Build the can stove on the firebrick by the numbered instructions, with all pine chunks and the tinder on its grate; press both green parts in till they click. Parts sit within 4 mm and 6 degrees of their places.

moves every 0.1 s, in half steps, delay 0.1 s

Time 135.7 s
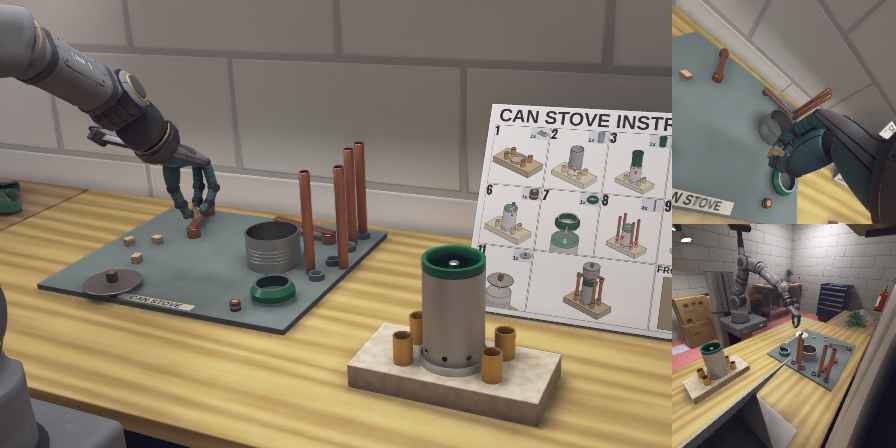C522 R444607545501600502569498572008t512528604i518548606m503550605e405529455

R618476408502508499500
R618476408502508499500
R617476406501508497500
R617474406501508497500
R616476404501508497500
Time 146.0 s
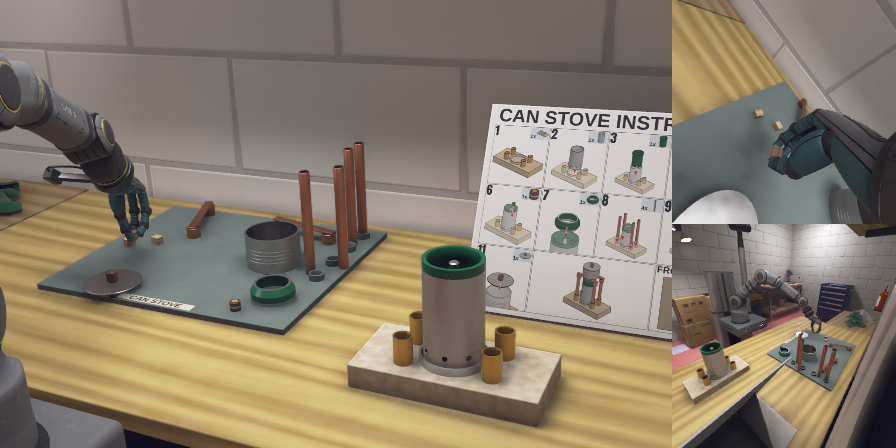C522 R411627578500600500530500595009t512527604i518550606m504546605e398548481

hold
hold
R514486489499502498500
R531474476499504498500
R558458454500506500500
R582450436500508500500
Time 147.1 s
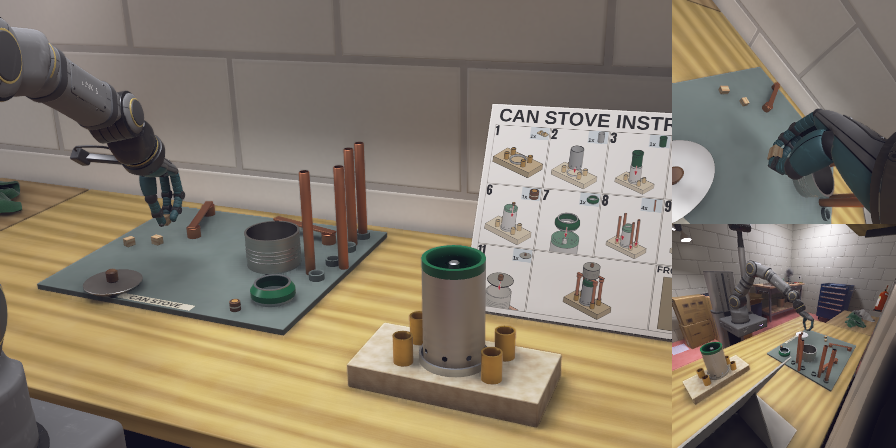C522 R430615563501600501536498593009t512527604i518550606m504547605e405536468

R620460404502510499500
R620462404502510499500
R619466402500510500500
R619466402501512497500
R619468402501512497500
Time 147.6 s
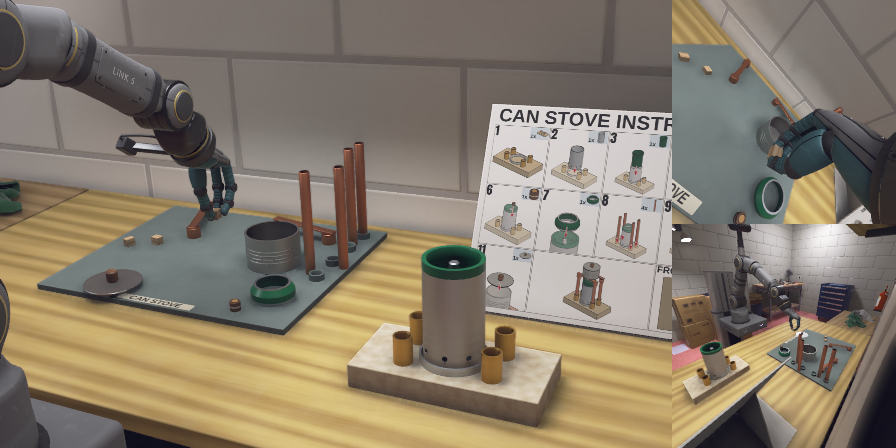C522 R452608545501600503543497590010t513526604i518550606m504548605e412529454

R620468404501512497500
R622470403502510499500
R620468404502510499500
R620468404502510499500
R620468404501510497500
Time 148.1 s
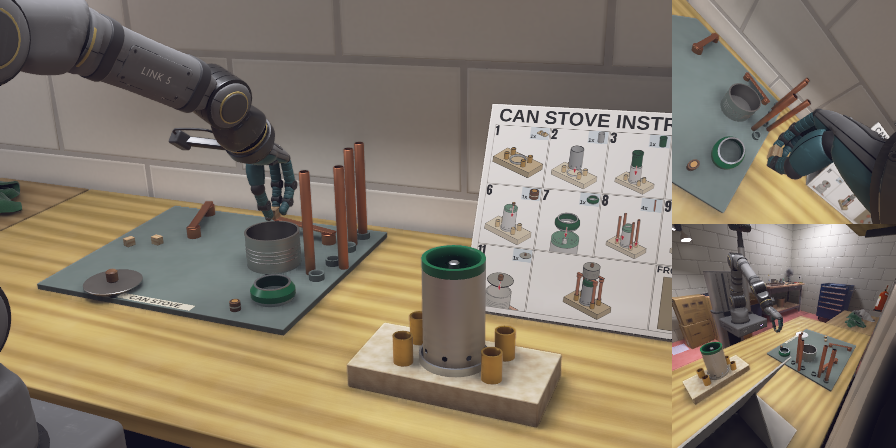C522 R475602526502600504550495587010t513526604i518550606m504548605e415527446

R620472404501512497500
R622474403501512497500t501510497m500500501
R622476403502512499500
R621480401502510499500
R621482401502510499500
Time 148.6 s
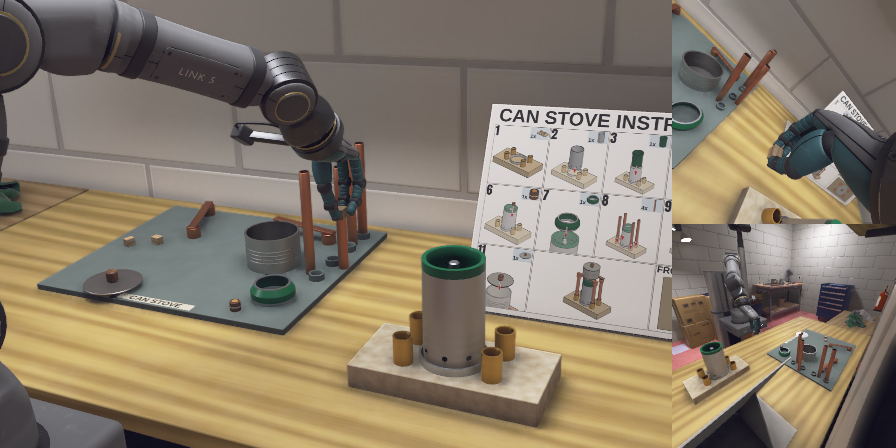C522 R499596508504600505556494583010t513526604i518550606m504548606e421528443

R621484401502510499500
R618488405501512497500
R605500414501510497500
R586512430501508497500
R557528452
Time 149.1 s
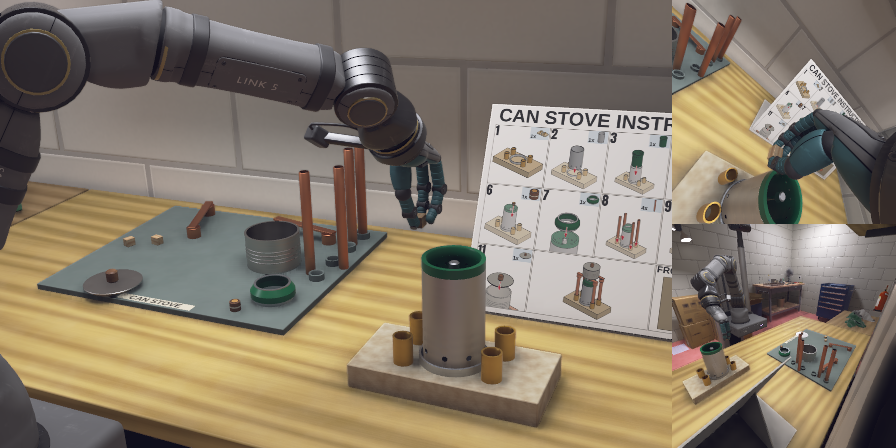C522 R522593489505600506561492579010t512527604i518550606m504548606e432533442

R533538475
R514532491
R502520499500502500500
hold
hold
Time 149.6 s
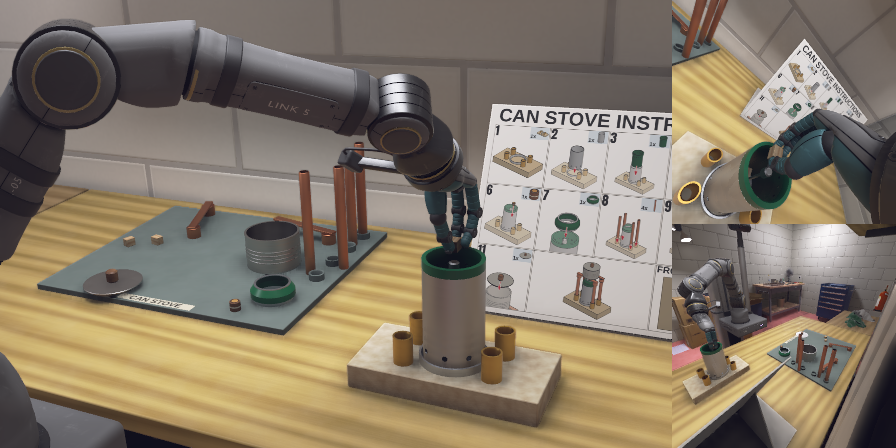C522 R529599483506600506563492577010t512527604i518550606m504548606e438536441

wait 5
R499500503
hold
hold
Rt502505499i500494498
R501498502t501500500i500499500
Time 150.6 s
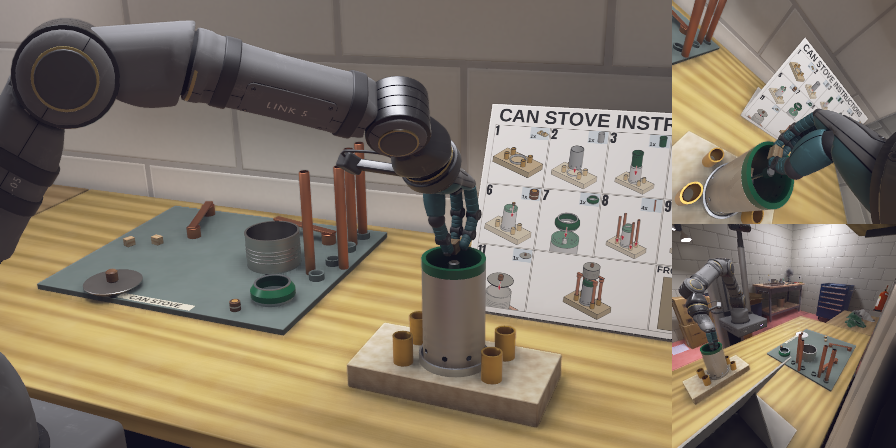C522 R529599483506600506563492577010t512527604i518550606m504548606e438536441

R500496500t500499500i500501500m500501500
R500492500t500499500i500502500m500502500
R500478500t500498500i500502500m500503500
R495466504t500497500i500503500m500504500
R470464526t500496500i500504500m500504500
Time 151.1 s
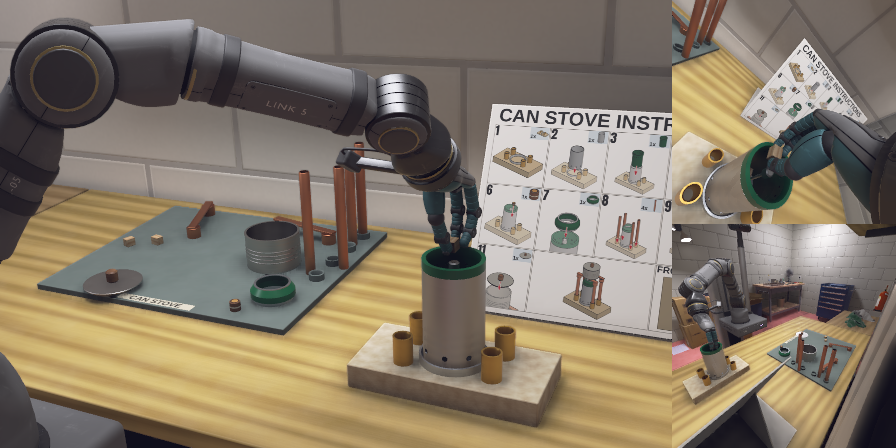C522 R529598483505600506563492577014t512524604i518552606m504550606e437536441

R440474551500502500500t500499500m500505500
R411490574503502501500t501495500i500506499m500509500
R396502588503504501500t501497500
R390512593
R387516597501502502500m500501500
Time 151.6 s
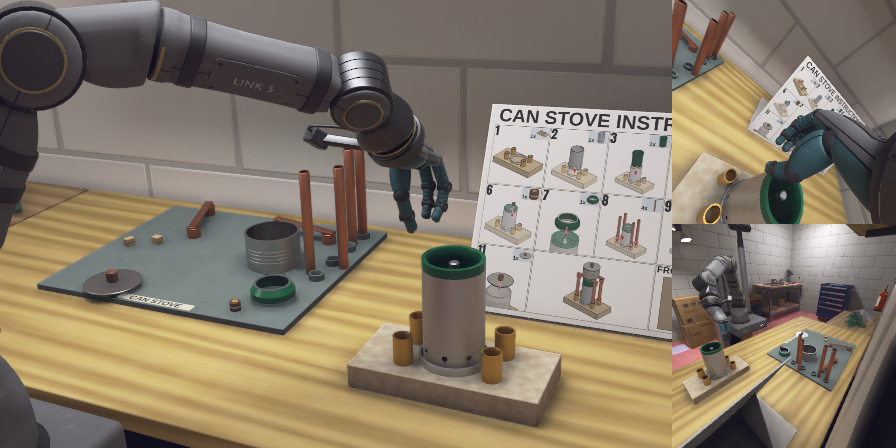C522 R518594492506600507564491576027t513519604i518559605m504559606e429531442

R387520597501502502500
R387522597501502502500
R390522598504502503500
R390524598
R392524599504502503500
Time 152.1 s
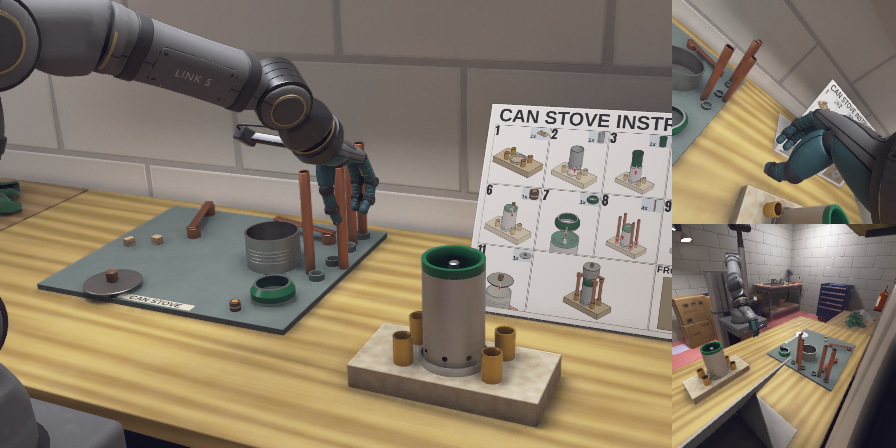C522 R496597511505600507566491575029t513519604i518560605m504560606e418527444

R393526601
R394526602
R395528604504500503500
R395530604
R398532605504500503500
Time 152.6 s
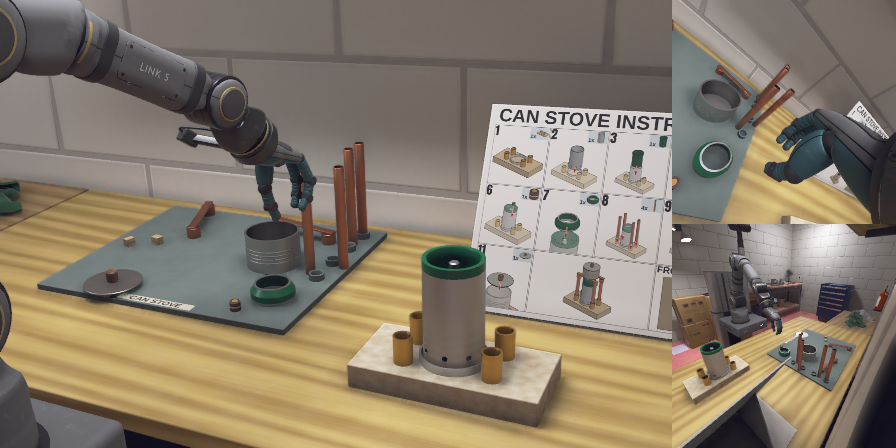C522 R475603530504600508567491574029t513519604i518560605m504560606e413527449

R398532605504500503500
R400534606505498502500
R400534606505498502500
R403536607505498502500
R403538607505498502500
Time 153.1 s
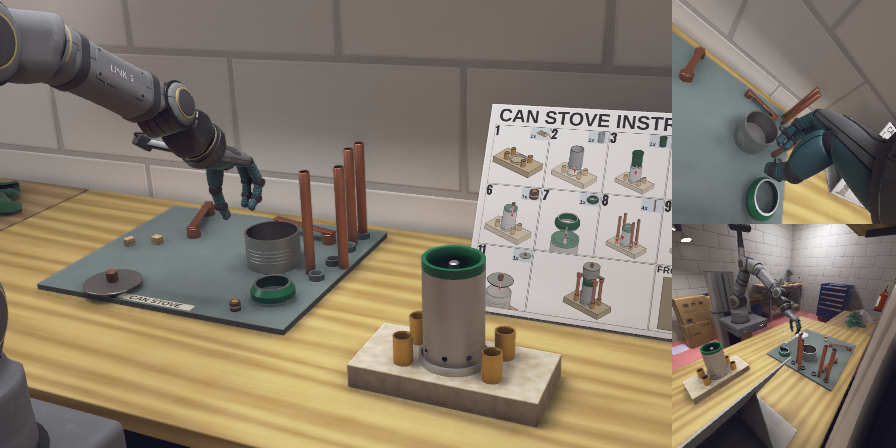C522 R456609551502599511566490574029t513519604i518560605m504560606e407532461

R405538606505496502500
R405540606505496502500
R406540605505496502500
R406544605505496502500
R406546605506494504500
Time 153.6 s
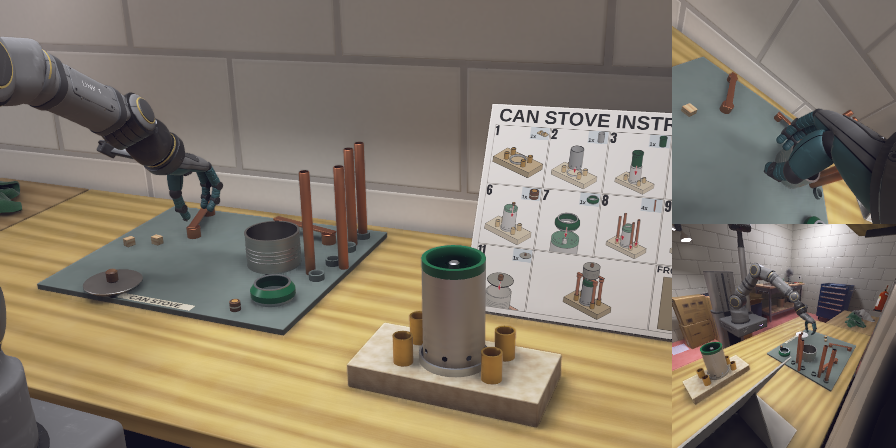C522 R437616571501599514565489575029t513519604i518560605m504560606e399541475

R411546601
R416544594504494503500
R435540576504496503500
R452534557
R472522534
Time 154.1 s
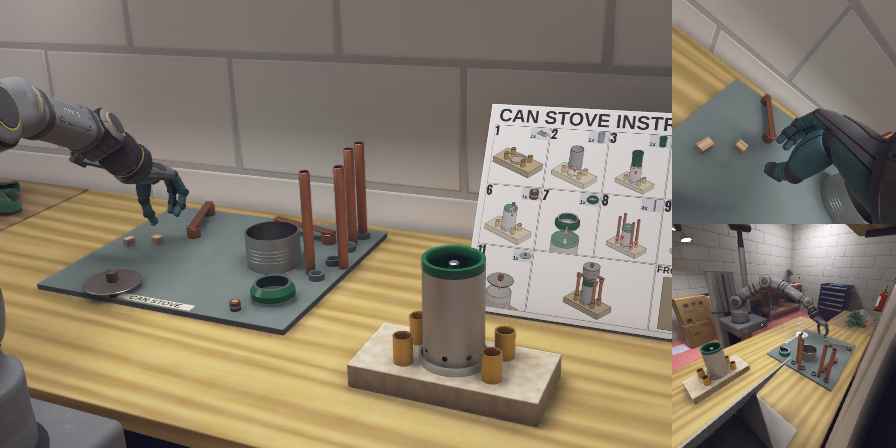C522 R420625591499599516563488577029t513519604i518560605m504560606e394558487

hold
hold
hold
hold
hold
hold
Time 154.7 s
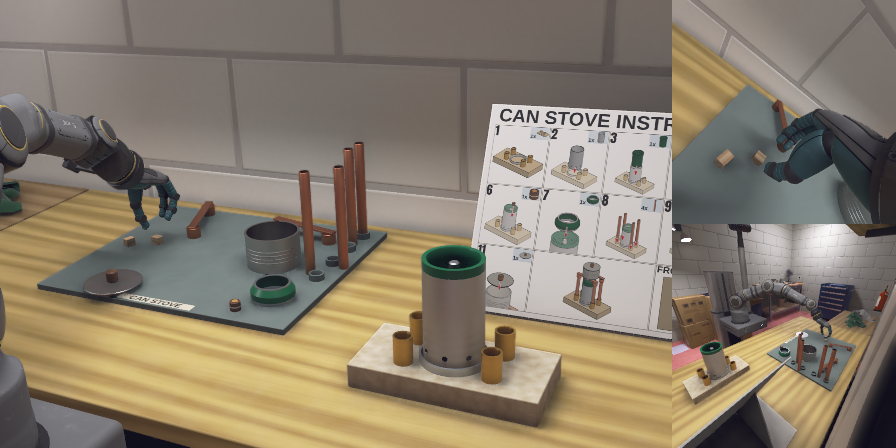C522 R416628595498599517562488577029t513519604i518560605m504560606e394563490

hold
hold
R504498498
hold
hold
R504498498
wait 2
R499510503
R497522508503502501500
R495536513
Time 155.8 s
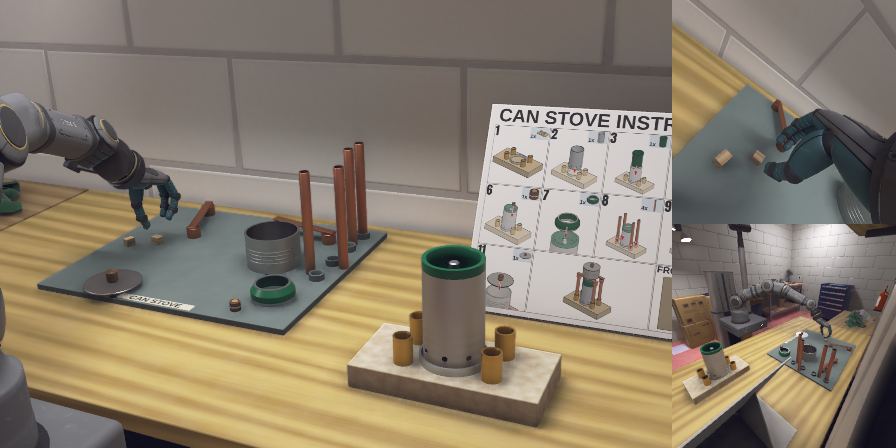C522 R416628595498599517562488577029t513519604i518560605m504560606e394563490

R495544513t500503500i500498500m500496499
R496542511500502500500t500505500i500496500m500494499
R499538507i500496500
R500526504t500504500i500496500m500496500
Rt500504500i500496500m500496500
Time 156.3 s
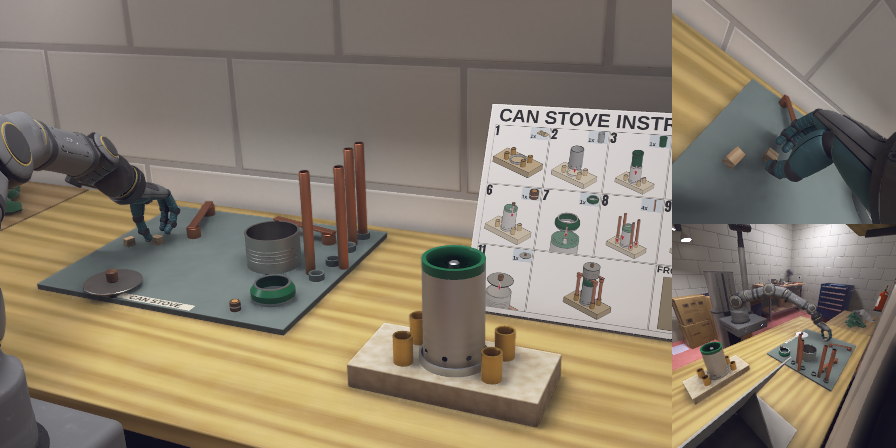C522 R415636597498598517563487576021t513522604i518557605m504555605e393570492

Ri500496500m500496500
Rt500503500i500495500m500496500
Rt500504500i500495500m500496500
Ri500495500m500496500
Rt500501500i500499500m500501500
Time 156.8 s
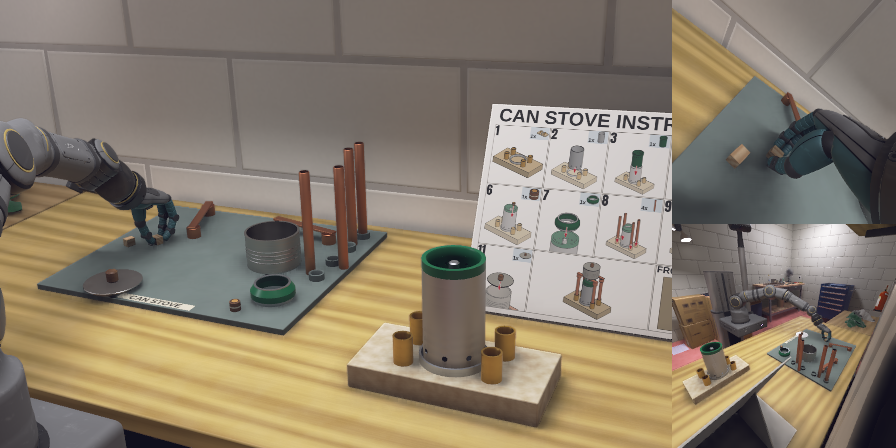C522 R415637598499598517563487576011t513526604i518551605m504550605e394571493

R502498499t500505499i500497499m500500499
R502488499t501509497i499495498m500498499
R502474499t501511496i499494497m500496498
R502454499
R502442499t501507498i500493498m500497500
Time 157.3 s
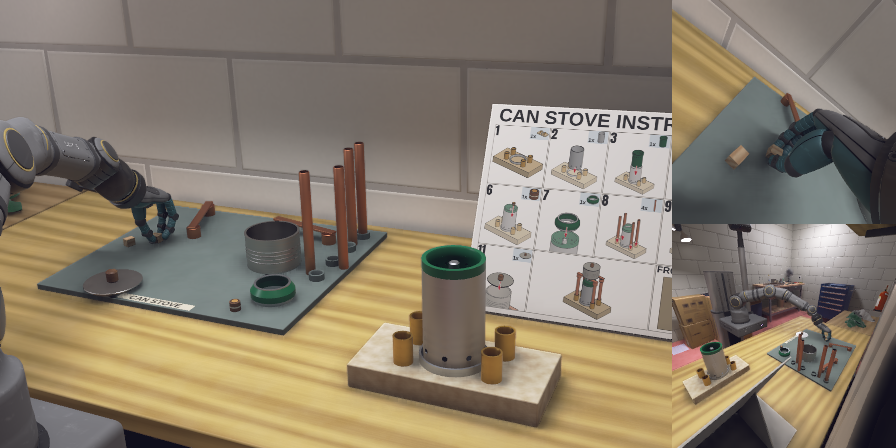C522 R415636598499598517563487576008t513529604i518550605m503549604e394571493

R502444499t501505499m500499501
R502452499
R502470499i499494498
R502482499t501507498
hold
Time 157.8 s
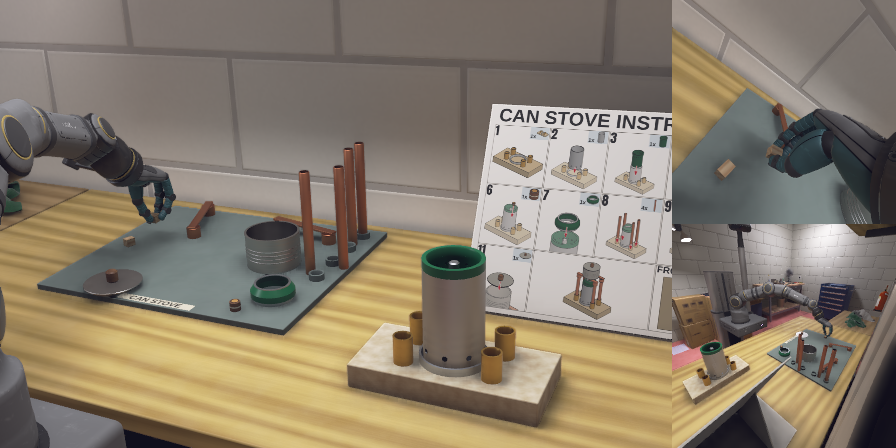C522 R415627598498598517563487576007t512528604i518550605m503547605e394566491

hold
hold
R510486489
R524472475500502500500
R544452454500504500500
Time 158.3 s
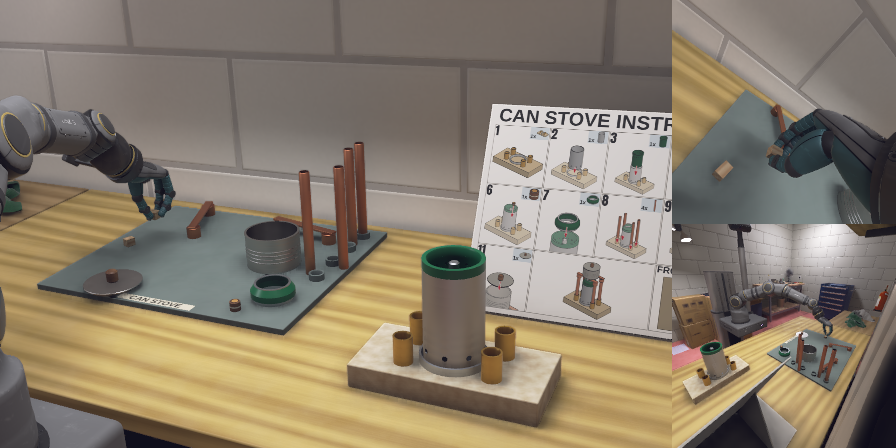C522 R416625597499598517563487576007t512529604i518550605m503547605e394566491

R563440434497506499500
R581434419497506499500
R591432407496506497500
R595434403497506499500t502508498i500493498m500500499
R598438399496506497500t502509497m500499499
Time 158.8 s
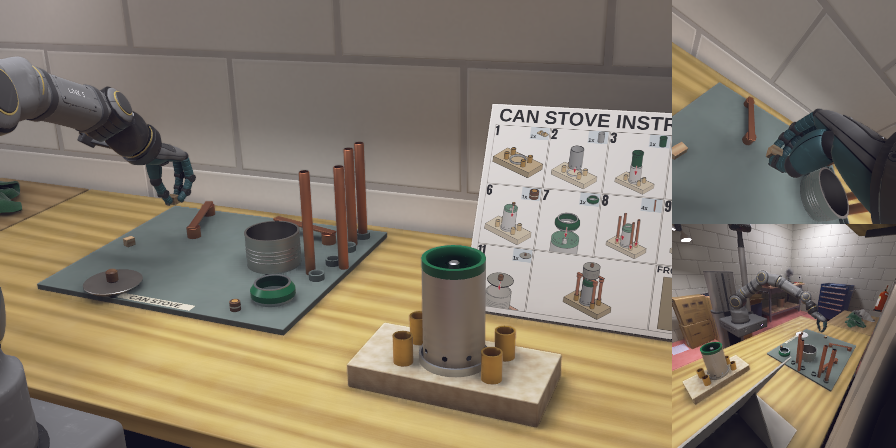C522 R429614584500599517566487574007t512529604i518550605m503547605e396550483

R599446397496508500500t502510497i499492497
R601452396495508498500
R602458395496508500500i499491497
R602464395495506498500
R604470394497506499500
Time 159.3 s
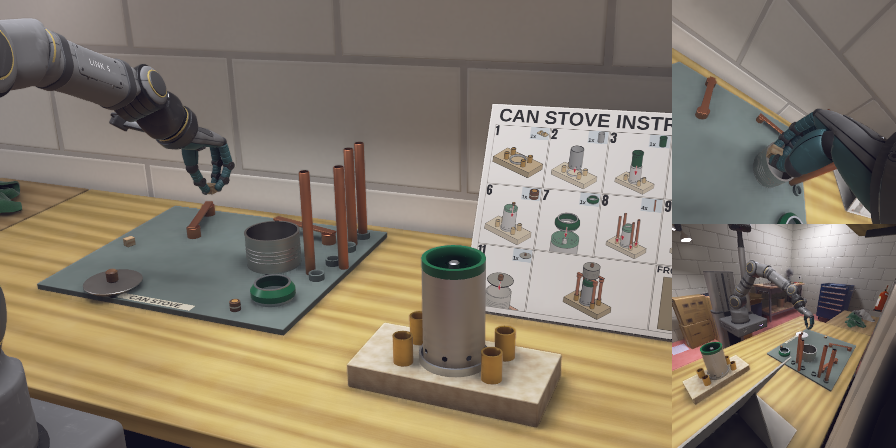C522 R448604564502599515569488571006t512529604i518550605m503547604e402537469

R604474394496506497500
R604478394497508499500
R603480392497508499500
R605482391496508500500
R605480391495506498500
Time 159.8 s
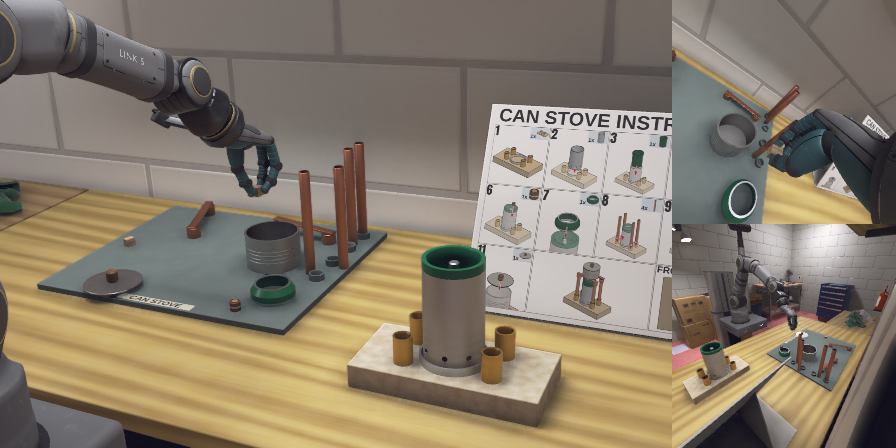C522 R468600544503599513572489568006t512529604i518550605m503547604e409530457

R606480393495506498500
R604480394496506497500
R605480391497508499500
R603480392497508499500
R605480391497508499500
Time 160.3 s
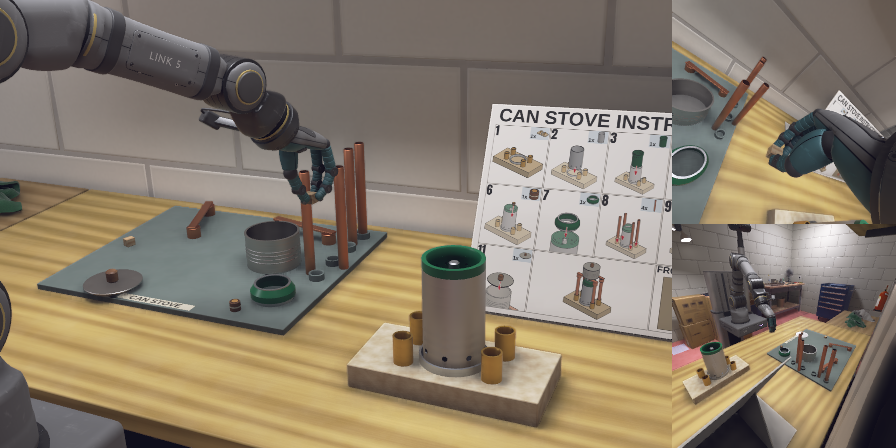C522 R488596523504599510575490565006t512529604i518550605m503547604e414527448

R606482393495506498500
R606484393495506498500
R606488393496506497500
R606490393496506497500
R605494391497506499500
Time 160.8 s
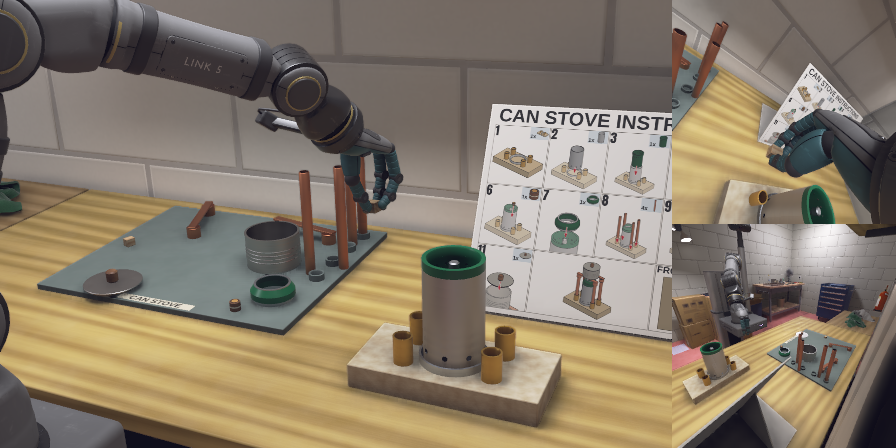C522 R508593502506600508578491562006t512529604i518550605m503547604e420528445

R605496391497508499500
R602502395497508499500
R589512408
R571522426497504499500
R546534453
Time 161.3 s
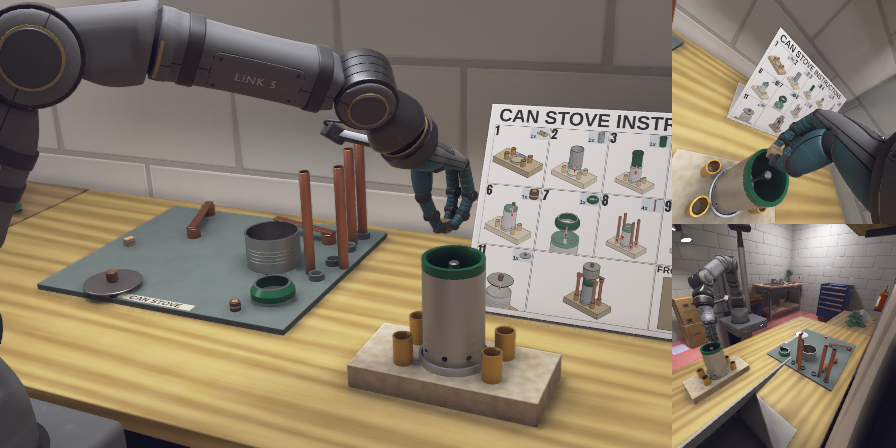C522 R528593482506600506580491559006t512529604i518550605m503547604e430532443

R524540475
R509532491499502498500
R502520499t503509497i499490496
hold
R501502502500500500500
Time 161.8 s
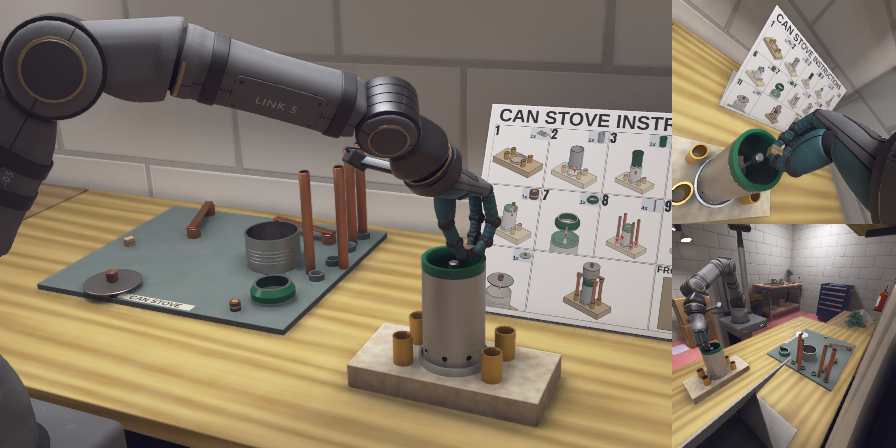C522 R532599478507600505581491558006t513529604i518550605m503547604e435534443

hold
hold
hold
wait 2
R498500501t503510497m500500501
hold
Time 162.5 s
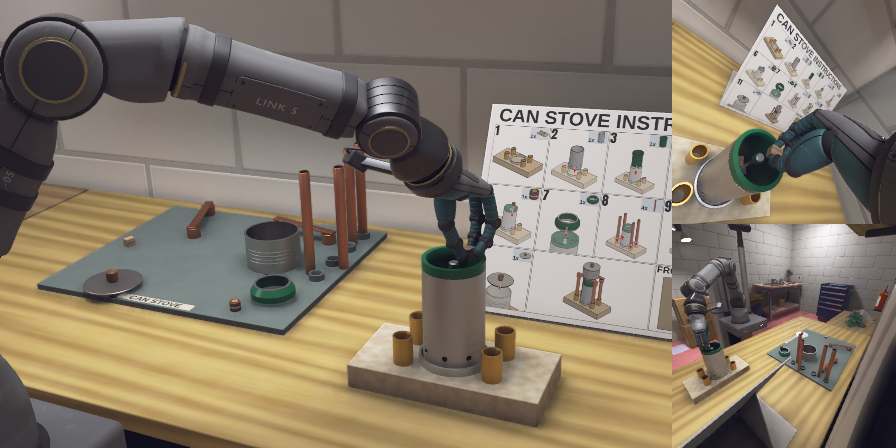C522 R532599478507600505581491558006t513529604i518549605m503546604e435534443

hold
hold
hold
Rt501505499i500495499
R501498502t499500500i500499500
R501496502t500499500i500501500m500501500
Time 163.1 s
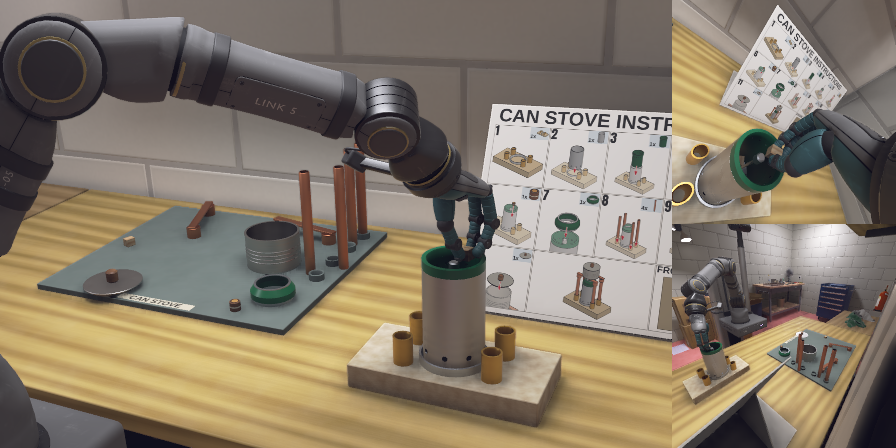C522 R532599478507600505581491558007t513528604i518550606m503547605e435534443

R500492500t500498500i500501500m500502500
R500478500t501498500i500502500m500503500
R494466505t501497500i500503500m500504500
R471464527501498502500t500497500i500503500m500504500
R441472553t500499500i500501500m500504500
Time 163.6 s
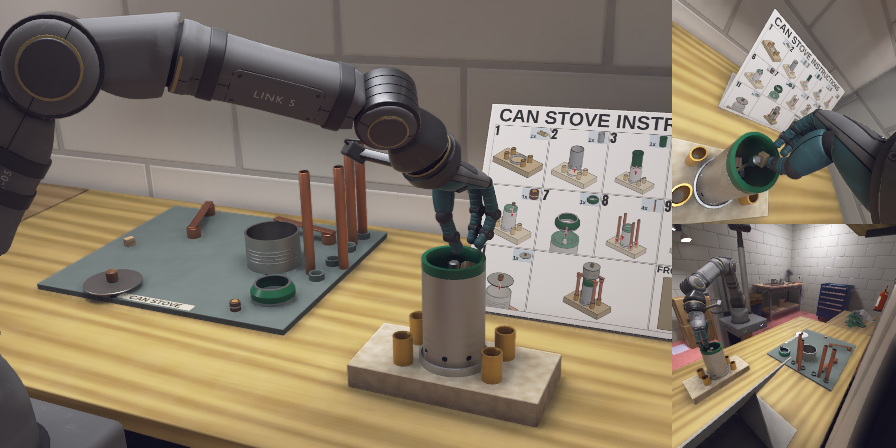C522 R531596478507600505581491558014t513525604i518553606m503550605e434534443

R413488578504496503500t500494500i500506500m500509500
R398500592504496503500t500493500i500508500m500510500
R391510597504496505500
R390516600504496505500
R389518601504496505500
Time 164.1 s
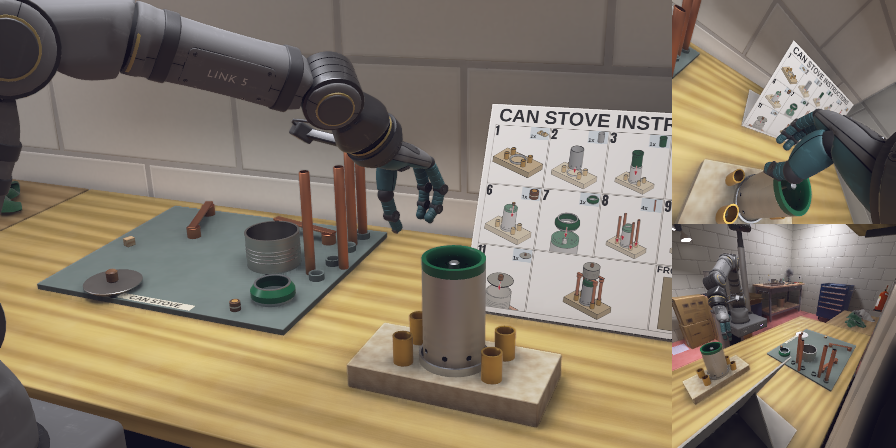C522 R515594493505600507580492560030t513518604i518561606m503561605e424529443

R389520601504496505500
R389522601504496505500
R390522600504496505500
R390524600504496505500
R390524600504496505500
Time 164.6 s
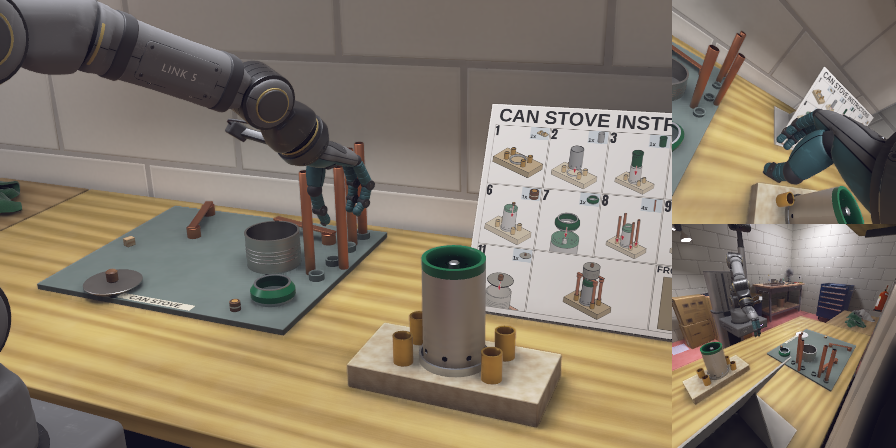C522 R493598512502599510579492561032t513517604i518562606m503562605e416527444

R391524601505496506500
R391524601
R391526601505496506500
R391526601
R390526600504496505500
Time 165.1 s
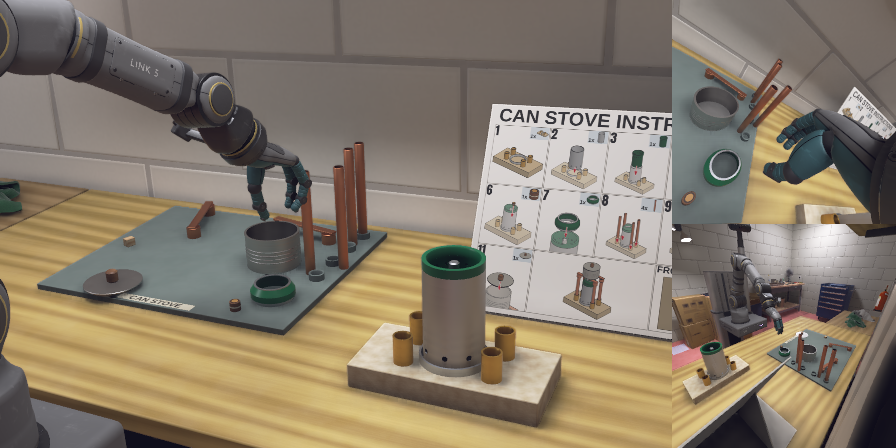C522 R472603532499599513577493563032t513517604i518562606m503562605e411527449

R390526600504496505500
R390526600505496506500
R393528601505496506500e459528562
R393530601505496506500e456532566
R393532601504496505500e454538566
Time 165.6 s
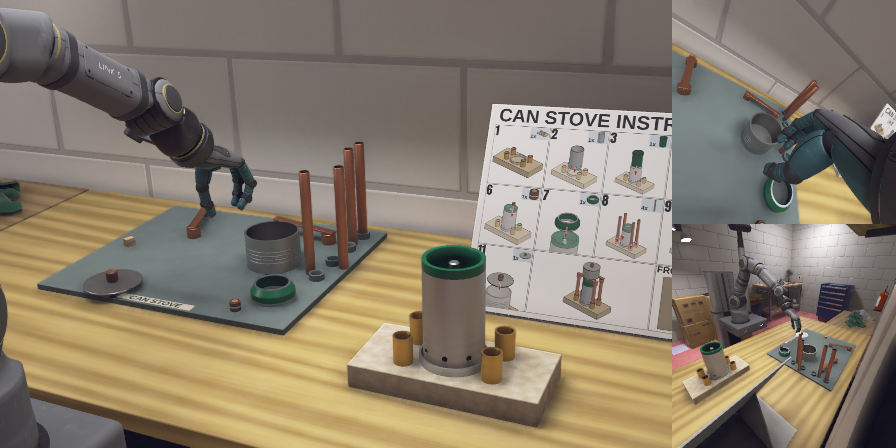C522 R451608551495599515576494565032t513517604i518562606m503562605e405531459

R392534599504496505500
R394538598504496505500
R394540598504496505500
R396542597504496505500
R396544597505496506500
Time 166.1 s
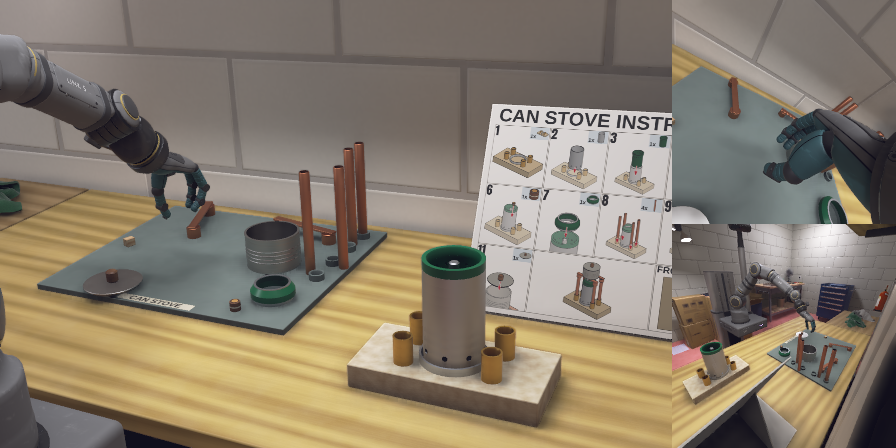C522 R430615571492598517575494566032t513517604i518562606m503562605e397539472

R398548596505494506500
R402550592505494506500
R409550586
R427544569504496505500
R446536553
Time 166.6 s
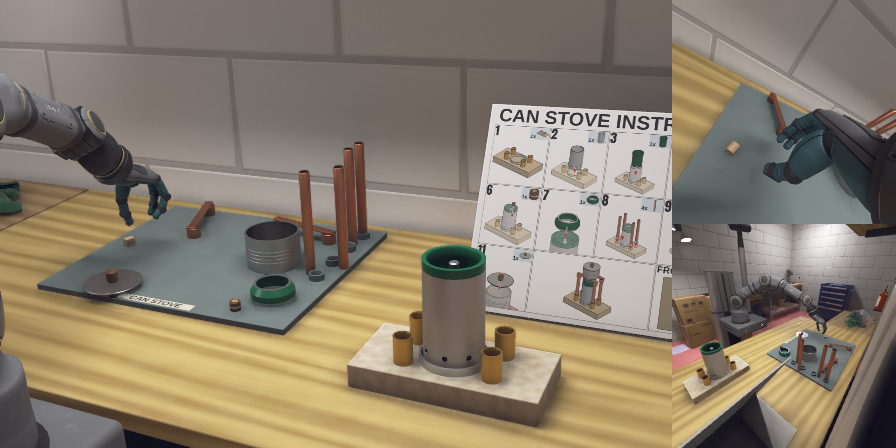C522 R411625589488597519573495569032t513517604i518562606m503562605e391554485

R470524530
hold
hold
R500500500
hold
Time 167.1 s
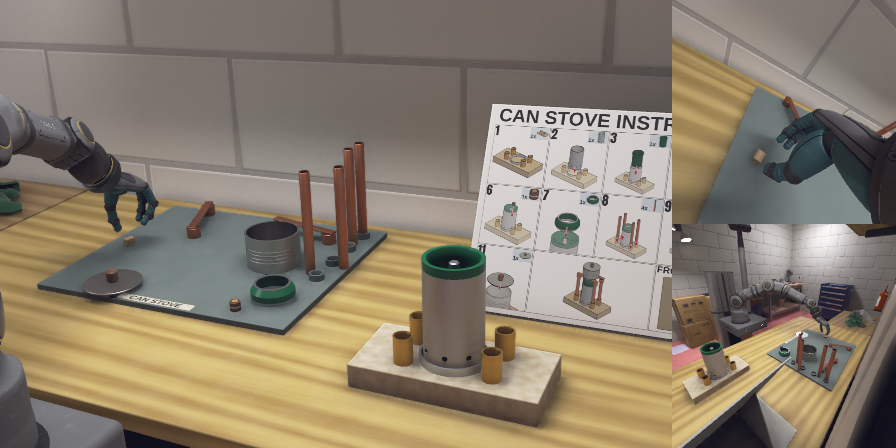C522 R405629594487597521572495569032t513517604i518562606m503562605e390562489

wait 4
R504498498
R504496498
hold
hold
hold
R500510504
R496522511
R494536514
